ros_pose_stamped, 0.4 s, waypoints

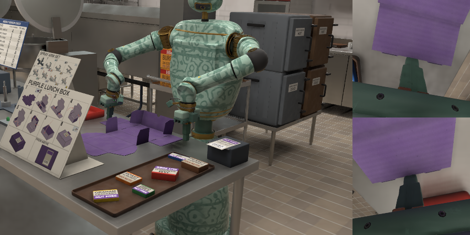R 433 -260 914, 0 -22 -97, 100 -2 0, 0. L 440 254 944, 1 1 -100, -100 2 -1, 0. Base. Camera 1675 1295 1498, -72 -64 -28, -67 74 4
right_pose: {position: {x: 0.4333, y: -0.2605, z: 0.9139}, orientation: {x: 0.708, y: 0.697, z: -0.079, w: 0.079}}
right_gripper: {position: 0.0000}
left_pose: {position: {x: 0.4401, y: 0.2540, z: 0.9442}, orientation: {x: -0.702, y: 0.712, z: 0.000, w: 0.006}}
left_gripper: {position: 0.0000}
base: {forward: 0.0000, left: 0.0000, turn_left: 0.000}

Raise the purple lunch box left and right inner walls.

right_pose: {position: {x: 0.4326, y: -0.2591, z: 0.9096}, orientation: {x: 0.709, y: 0.698, z: -0.071, w: 0.071}}
left_pose: {position: {x: 0.4396, y: 0.2232, z: 0.9691}, orientation: {x: -0.701, y: 0.713, z: -0.006, w: -0.001}}
